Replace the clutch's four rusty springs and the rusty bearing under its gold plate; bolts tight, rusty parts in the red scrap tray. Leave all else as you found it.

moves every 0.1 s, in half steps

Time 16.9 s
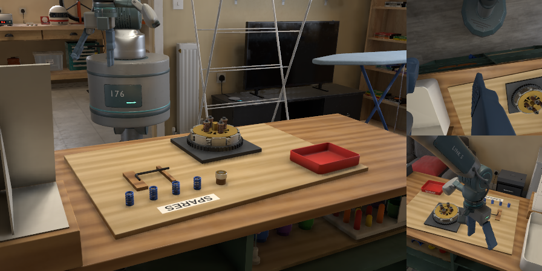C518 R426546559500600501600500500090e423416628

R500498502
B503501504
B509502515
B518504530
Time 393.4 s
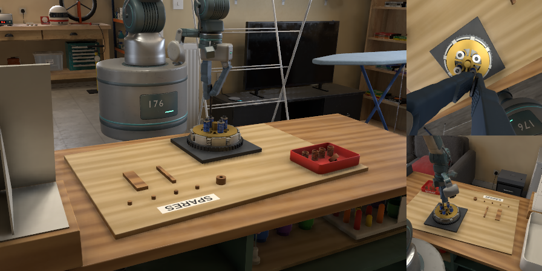C518 R504565534500600499404500529003e474423582

R501498502500464500500
hold
hold
hold
R498500502
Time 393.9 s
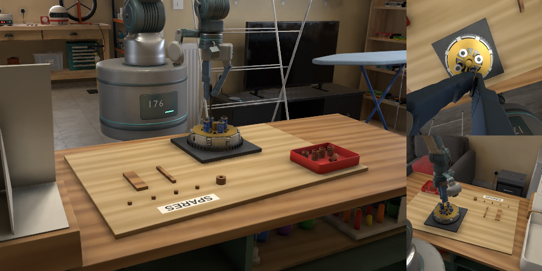C518 R504565534500600499402500519003e474423582

R498502502
R500506502
R500510502500498498500
R498506502
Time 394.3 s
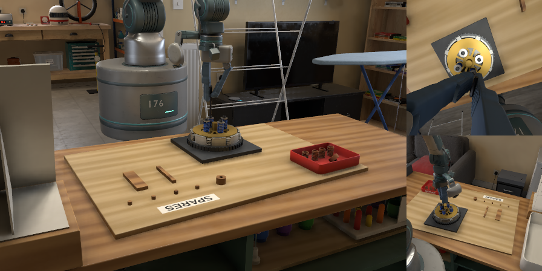C518 R504566534500600499402500519003e474424582

hold
hold
R500506502500486500500
R502506502500472500500
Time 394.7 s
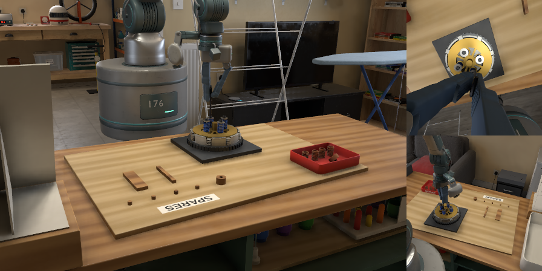C518 R504567534500600500401500511003e474424581

R500504502498478500500
R500500502
hold
hold
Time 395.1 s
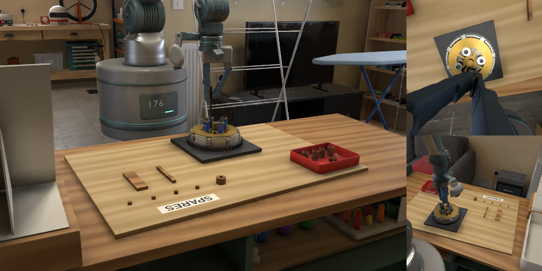C518 R504567534500600499400500505003e475424581

R496500502500530500500
R494500504500564500500
R493500505500590500500
R493500506501606498500
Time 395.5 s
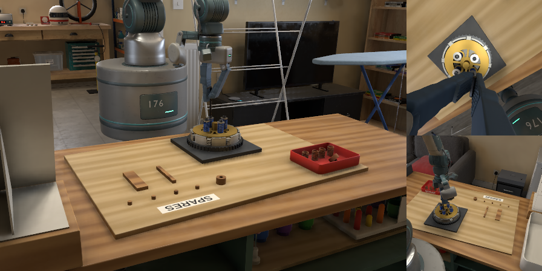C518 R503567535499600499415500553004e475424582

R495500507501614497500
R497500510499616498500
R501500508500616500500
R501500507501616498500
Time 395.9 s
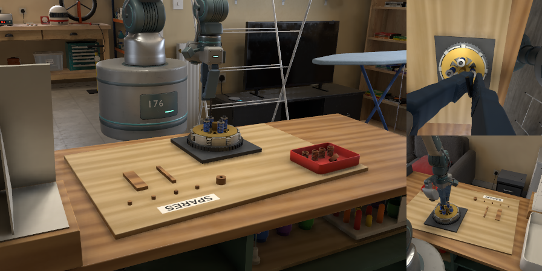C518 R502567537498600500484499599004e474424582

R502500507499616498500
R504500506498616498500
R505500505498618498500
R506500504497618499500
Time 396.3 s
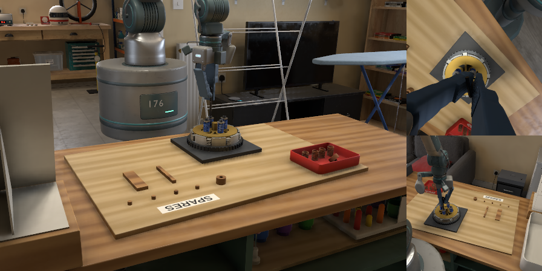C518 R503567539498600501565500576004e475424582

R507498503498618497500
R507498501497618497500
R507498500498618499500
R507498498498618499500
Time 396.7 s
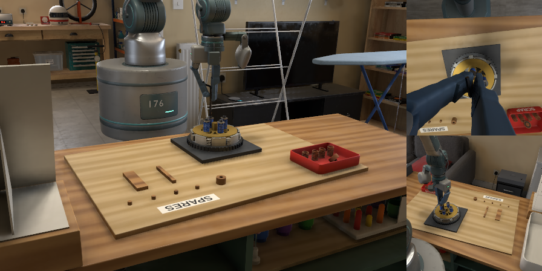C518 R505567539500600502600500500004e475424583

R504498496498618500500
R504498496498616500500
R502498493498616501500
R500498493500616500500
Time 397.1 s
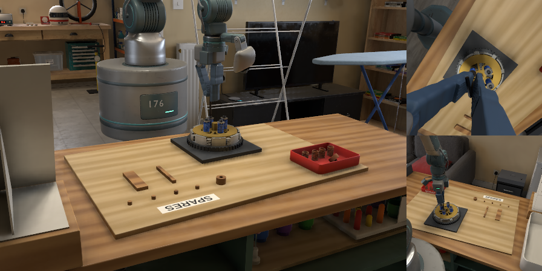C518 R507567538501600501565500424004e476424582

R499498493500610500500
R499498494499600502500
R497498497499580502500
R497498497500562500500
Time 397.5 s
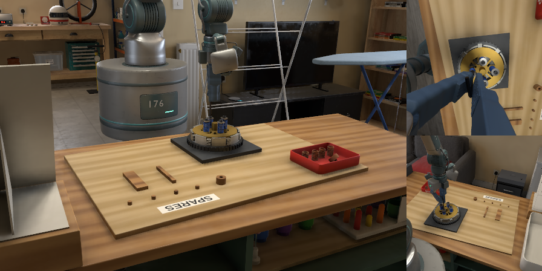C518 R507567536501600500506500400004e476424582

R496498498500554500500
R496498500500550500500
R496498500500550500500
R496498499500550500500
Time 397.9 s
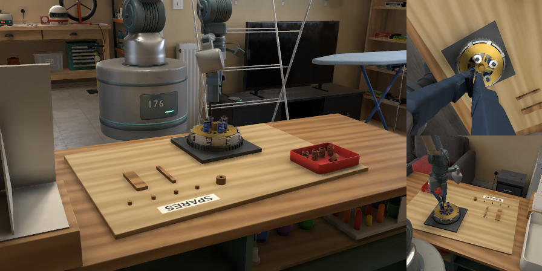C518 R507567535501600500470500405004e476424582

R496498499500548500500
R496498501500544500500
R498498501500528500500
hold
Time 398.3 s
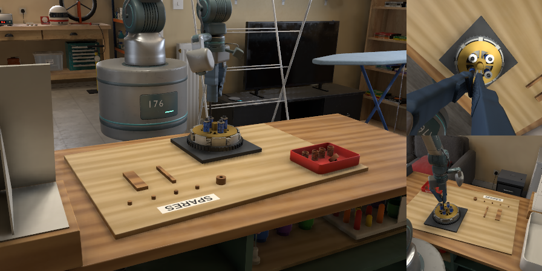C518 R506567535501600499449500414004e475424582

hold
R498498504500514500500
R497498502500522500500
R497498502502526499500
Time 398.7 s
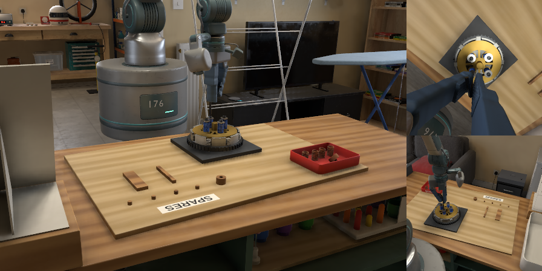C518 R506567535501600499441500419004e475424582

R498498501502524499500
R498498504500516500500
hold
R498498504
